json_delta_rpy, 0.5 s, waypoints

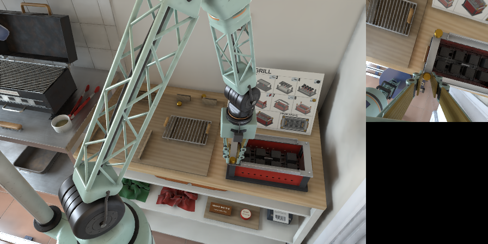R 491 -274 144, 0 1 -100, 32 -95 0, 27. Base. Camera -176 -402 1054, 61 32 -72, 41 -91 -5

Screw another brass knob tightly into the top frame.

{"arm": {"position": {"x": -0.9, "y": 0.6, "z": -0.1}, "rotation": {"roll": -0.4, "pitch": 0.2, "yaw": -47.2}, "grip": 0.00}, "base": {"forward": 0.0, "left": 0.2, "turn_left": 0.0}}
